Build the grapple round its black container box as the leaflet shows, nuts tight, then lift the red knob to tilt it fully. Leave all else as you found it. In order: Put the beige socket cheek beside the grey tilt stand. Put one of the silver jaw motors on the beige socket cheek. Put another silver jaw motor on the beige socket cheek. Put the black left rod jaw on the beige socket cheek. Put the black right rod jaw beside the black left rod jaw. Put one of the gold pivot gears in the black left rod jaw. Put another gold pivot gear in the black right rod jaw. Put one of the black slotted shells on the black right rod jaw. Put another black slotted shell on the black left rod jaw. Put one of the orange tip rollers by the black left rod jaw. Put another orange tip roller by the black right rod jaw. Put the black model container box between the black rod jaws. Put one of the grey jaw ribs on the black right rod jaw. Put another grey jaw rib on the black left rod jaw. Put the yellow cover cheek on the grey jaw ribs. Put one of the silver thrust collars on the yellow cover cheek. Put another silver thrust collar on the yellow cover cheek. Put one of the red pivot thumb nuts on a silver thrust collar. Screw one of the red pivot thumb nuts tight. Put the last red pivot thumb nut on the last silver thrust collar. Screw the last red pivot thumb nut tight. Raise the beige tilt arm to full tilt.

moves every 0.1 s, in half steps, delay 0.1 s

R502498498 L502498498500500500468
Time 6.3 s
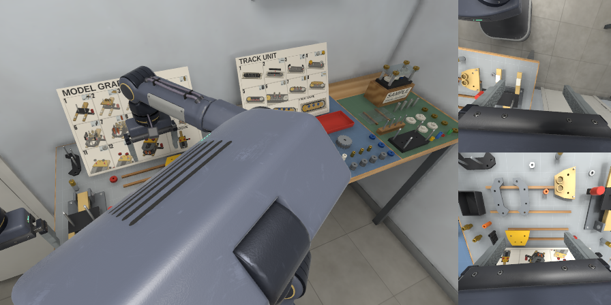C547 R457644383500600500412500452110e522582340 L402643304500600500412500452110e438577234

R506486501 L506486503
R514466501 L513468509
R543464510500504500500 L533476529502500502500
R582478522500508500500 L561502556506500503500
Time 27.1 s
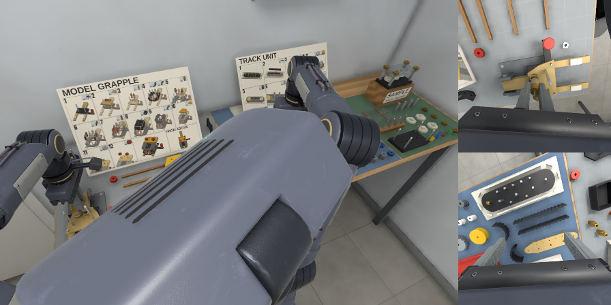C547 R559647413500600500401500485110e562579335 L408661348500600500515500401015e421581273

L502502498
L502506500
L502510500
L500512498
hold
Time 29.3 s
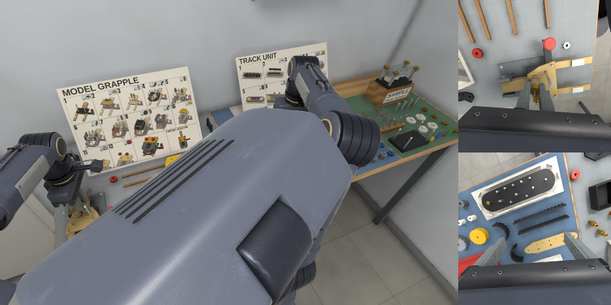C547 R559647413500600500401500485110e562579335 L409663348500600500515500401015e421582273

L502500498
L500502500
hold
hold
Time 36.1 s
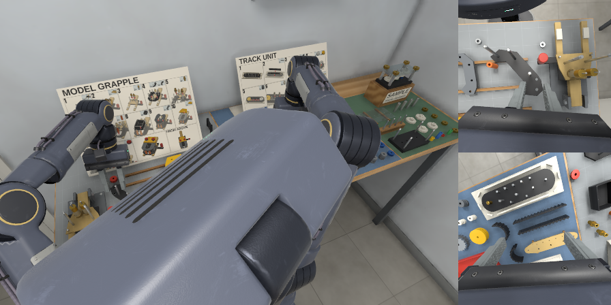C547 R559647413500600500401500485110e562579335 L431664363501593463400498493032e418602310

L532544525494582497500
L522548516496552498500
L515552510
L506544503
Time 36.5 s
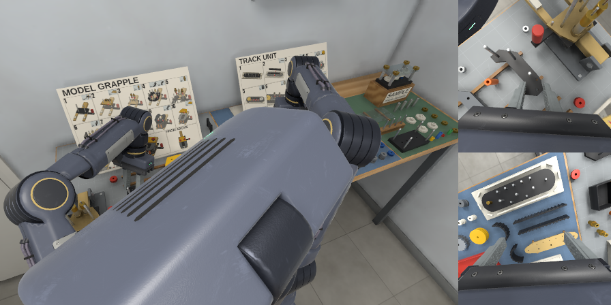C547 R559647413500600500401500485110e562579335 L437677369484591462408500540032e422608318

L502530498
L500516498
hold
L498500498
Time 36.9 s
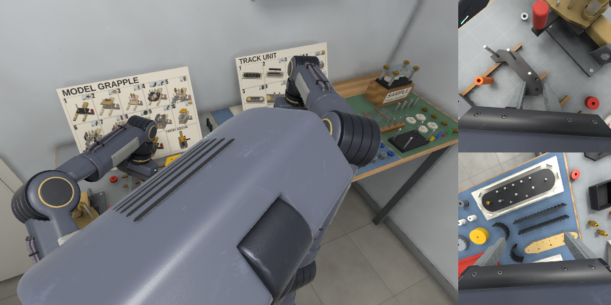C547 R559647413500600500401500485110e562579335 L438681369484591462408500540032e422609319

hold
L498500498502500500510
L498500498502500500507
L498500496500500500500
hold
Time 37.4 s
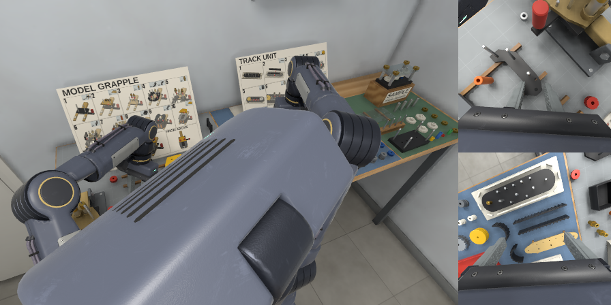C547 R559647413500600500401500485110e562579335 L438681369484591463408500540042e422609319

L500498496
L500480496
L501462492502496500503
L503464486514474499500
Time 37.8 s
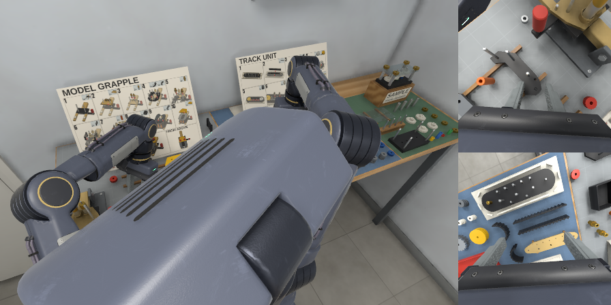C547 R559647413500600500401500485110e562579335 L438676368485592464407499537041e422607317

L506476480526452501500
L505486474534438499500
L505492474536432500500e472452421
L504494478538430500500e480454420
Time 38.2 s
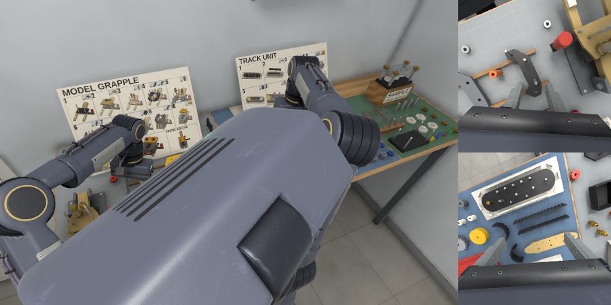C547 R559647413500600500401500485110e562579335 L439674363497599485401495489042e417596302

L506496482534436499500
L502504482524454498500
L502514484512476497500
L501512490504492498500
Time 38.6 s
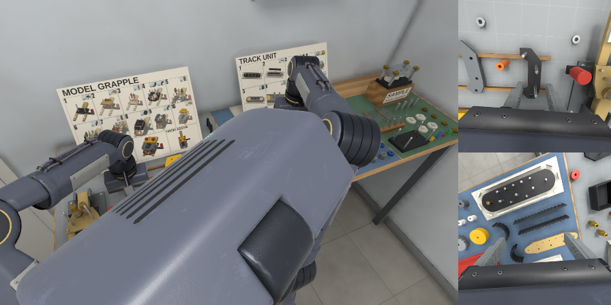C547 R559647413500600500401500485110e562579335 L440675360500600499408500461042e416590291

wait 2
L498498498500500500500
L500500498
L502512498500498500500
L504524498500496500500
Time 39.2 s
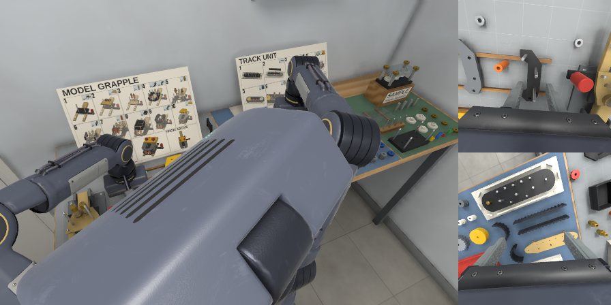C547 R559647413500600500401500485110e562579335 L440676360500600500408500460042e416590291

L502528498
L502522496500500500460
L500512496502500500460
L500502498502500500460
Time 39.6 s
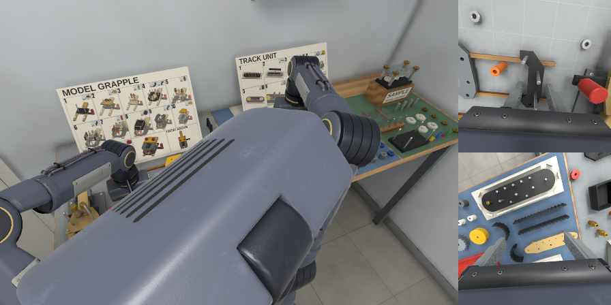C547 R559647413500600500401500485110e562579335 L440682360500600500409500459042e416591292

hold
hold
L500500498500500500467
hold
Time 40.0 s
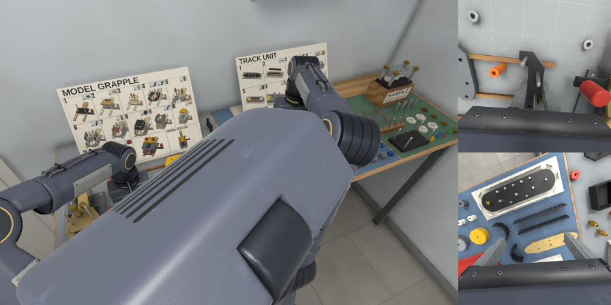C547 R559647413500600500401500485110e562579335 L440682360500600500409500459027e416591292

hold
L498496498
L498472498
L500444498
L500426496
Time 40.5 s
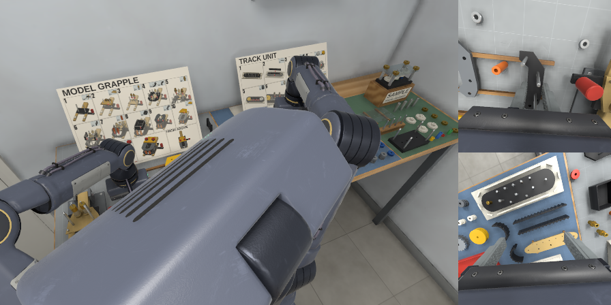C547 R559647413500600500401500485110e562579335 L440674360500600500409500459027e417589290

L495416493
L478418478
L456418457
L438426440
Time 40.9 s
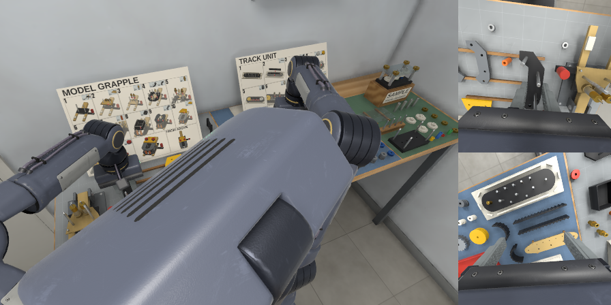C547 R559647413500600500401500485110e562579335 L435658355500600500409500459027e418584280

L427438430500502500500
L419456424
L415472421
L414488419498502502500
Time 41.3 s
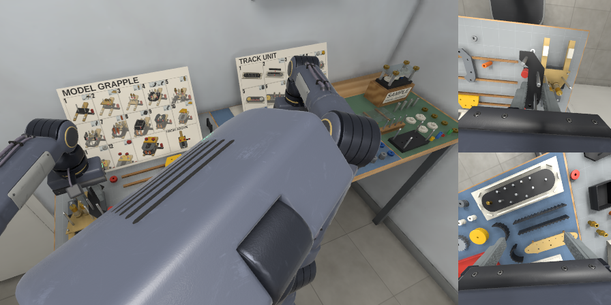C547 R559647413500600500401500485110e562579335 L416647337500600501409501460027e421580261

L421502424
L445522446
L475534473
L491524491
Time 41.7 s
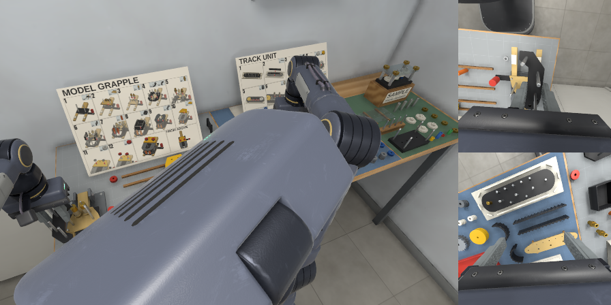C547 R559647413500600500401500485110e562579335 L406651328500600500408500460027e424579253

hold
L502500498
hold
hold
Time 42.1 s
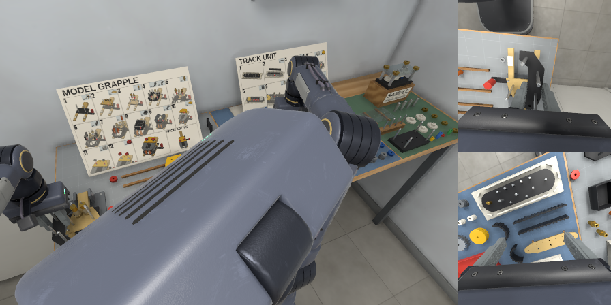C547 R559647413500600500401500485110e562579335 L405653327500600500408500460027e424579253

hold
L500502500
L500506500
L500510498
L500512498
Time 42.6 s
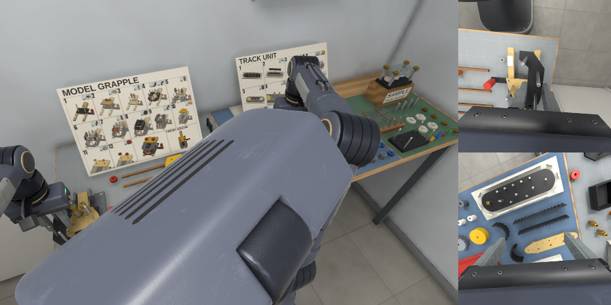C547 R559647413500600500401500485110e562579335 L405654328500600500408500460027e424579253

hold
L500502498
hold
hold
L500516498
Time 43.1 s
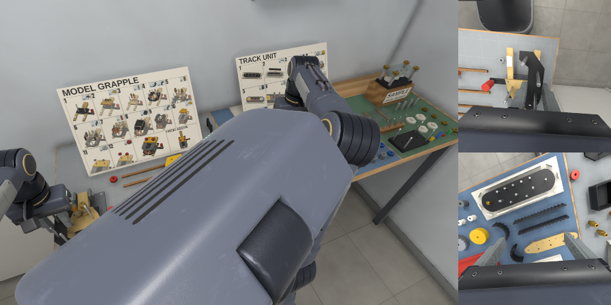C547 R559647413500600500401500485110e562579335 L405655328500600500408500460027e423579253

L500534498
L500544498
L502546498
L502546498
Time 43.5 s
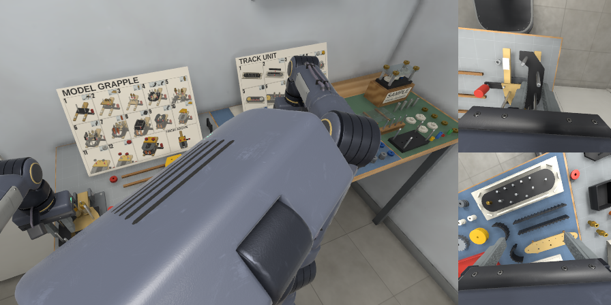C547 R559647413500600500401500485110e562579335 L405666328500600500408500460027e422580255

L500540498
L500530498
L500520498e485506505
Le490506501
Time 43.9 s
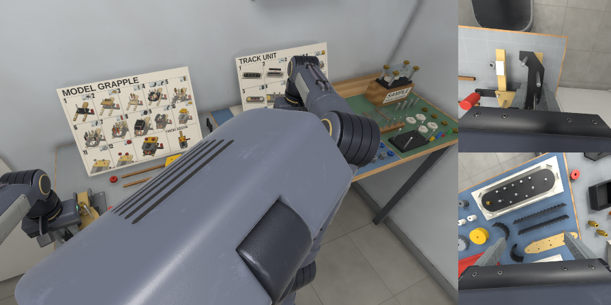C547 R559647413500600500401500485110e562579335 L405671328500600500408500460027e419581257

L500502498
hold
hold
L500502498500500500510
L500502498500500500507
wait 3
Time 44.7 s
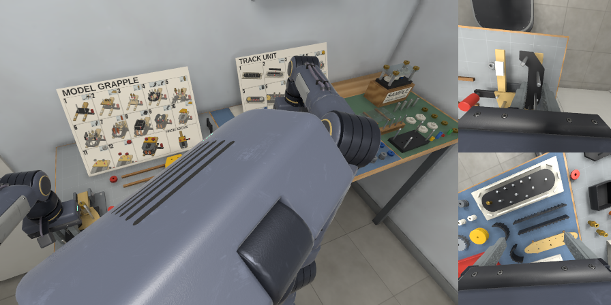C547 R559647413500600500401500485110e562579335 L405671327500600500408500460031e419581257

hold
L500486498
L500466498
L502448498
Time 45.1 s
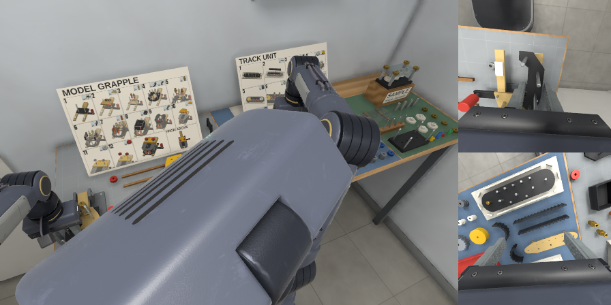C547 R559647413500600500401500485110e562579335 L405670327500600500408500460034e420580256

L502436500
L500436500
L500442498
L500462498
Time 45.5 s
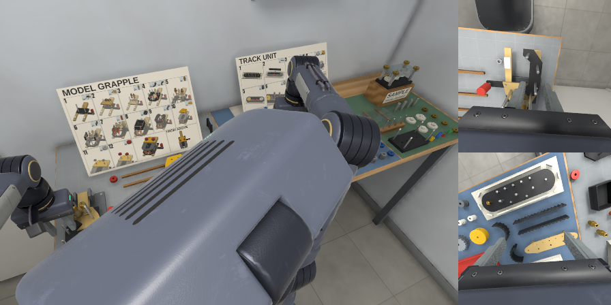C547 R559647413500600500401500485110e562579335 L405657328500600500408500460034e423579253

L500482498
hold
hold
B500499500
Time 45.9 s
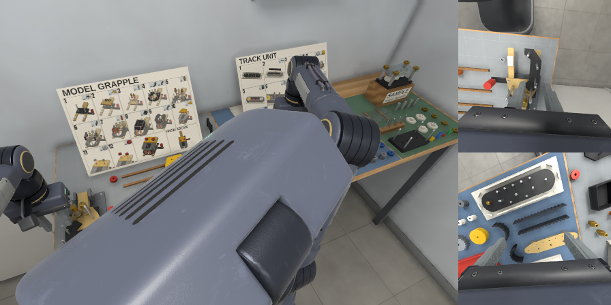C547 R559647413500600500401500485110e562579335 L405653328500600500408500460034e423579253

B498492498
B495479494
B492465490
B490454486
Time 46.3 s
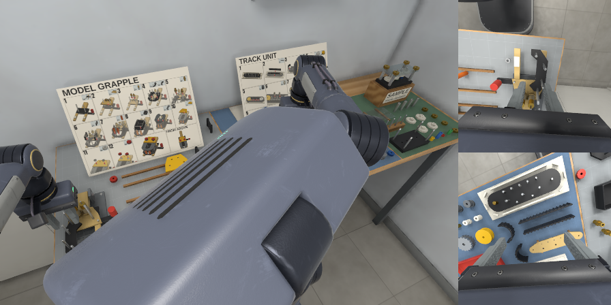C547 R570646414500600500401500487110e571579336 L414653331500600500408500462034e432579257

B488447484
B488445484
B489449485
B490456487
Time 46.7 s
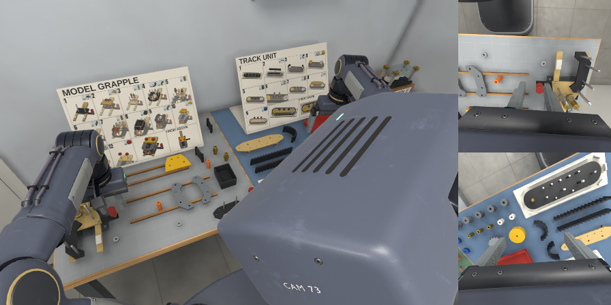C547 R604647418499600500400499492110e598579340 L444653344500600500406500467034e454579267

B493468491
B496480494
hold
hold
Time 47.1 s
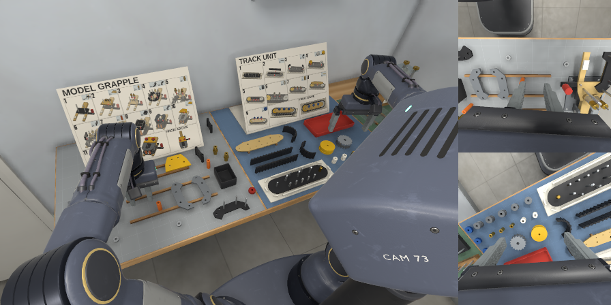C547 R613647418499600500400499494110e608579341 L452653347500600500405500468034e463579271

hold
hold
hold
hold
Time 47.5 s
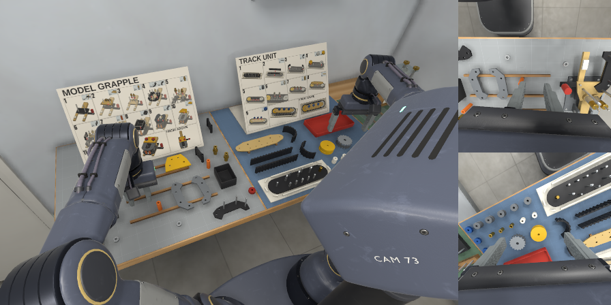C547 R612647418500600500400500494110e608579341 L452653346500600500405500468034e463579270

hold
L512480501500498500508
L528466505500492500500
L551484509496462498500
L575516514492430495500
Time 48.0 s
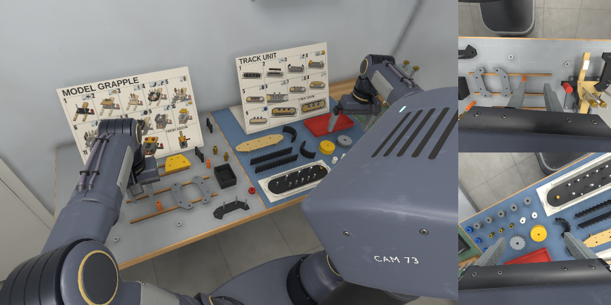C547 R612647418500600500400500494110e608579341 L456649347500600500407500462042e464579271

L597538520491414493500
L608544521493410491500
L612544521495410489500
L616544524497408488500
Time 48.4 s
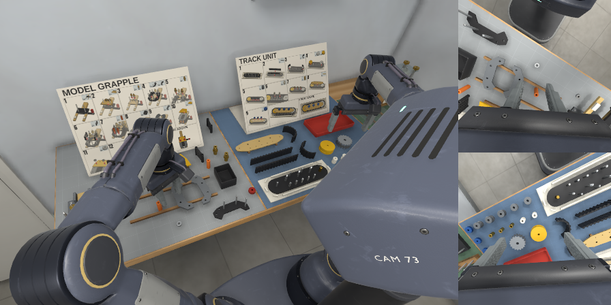C547 R612647418500600500400500494110e608579341 L481659353509600496457500410042e462580281

L614544527499408488500
L610544527499410488500
L598542524501414488500
L584540520503422490500
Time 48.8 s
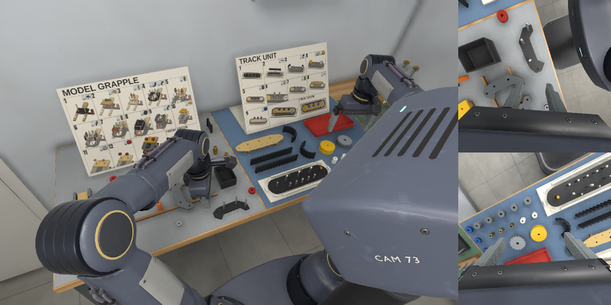C547 R612647418500600500400500494110e608579341 L504669359517598504522500403042e466580290

L555542514503452492500
L527544507502484496500
L510530503
hold
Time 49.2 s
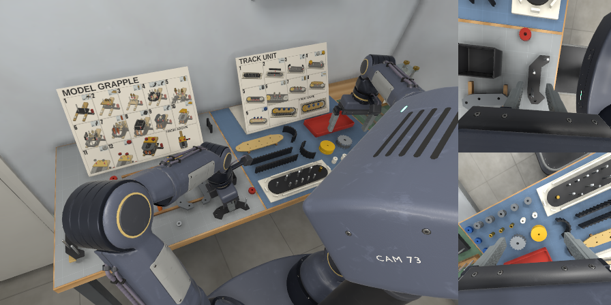C547 R612647418500600500400500494110e608579341 L513677361519598508542499409042e468581297

hold
hold
L496512498
L494526497e491508513
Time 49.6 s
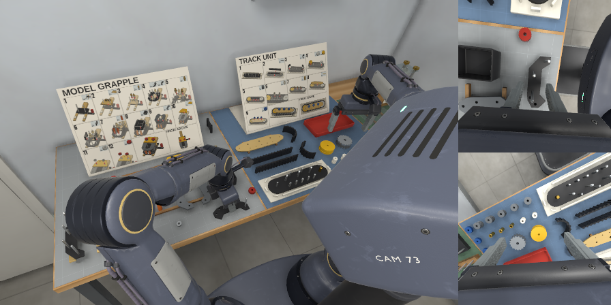C547 R612647418500600500400500494110e608579341 L512678361519598509542500409042e468581297

L496528498
L500520498502498500460
L500512496502498500460
L498504498500500500460
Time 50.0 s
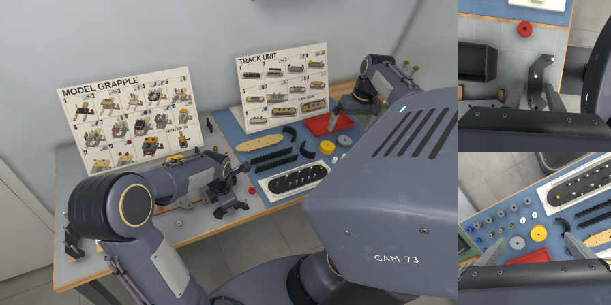C547 R612647418500600500400500494110e608579341 L512683361519598509543500410042e467582300

hold
L500498498
L500498498500500500469
hold
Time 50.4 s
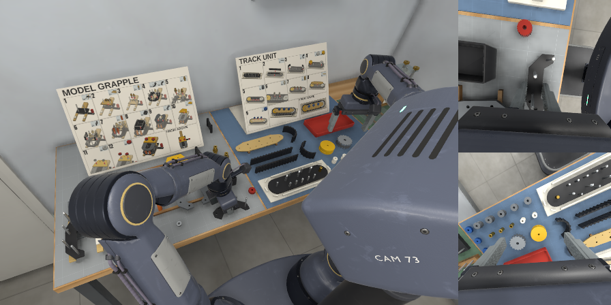C547 R612647418500600500400500494110e608579341 L512683361519598509543500410027e467582300

hold
L498494498
L494476495
L487456493500504500500
